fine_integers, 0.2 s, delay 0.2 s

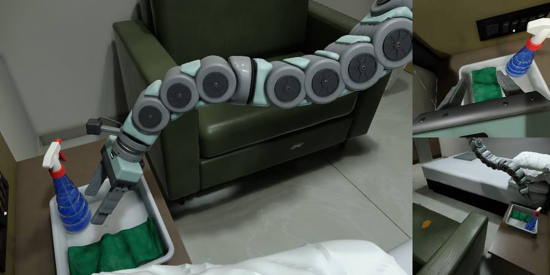R 819 -181 629, 60 1 -80, 2 -100 0, 72. Base. Camera 775 310 1172, -31 -70 -64, -91 41 0
81882,-18054,62921,-29723,-223,-9969,7200,0,0,0

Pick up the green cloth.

81880,-17987,58769,-29717,-236,-9967,7200,-10,7,2
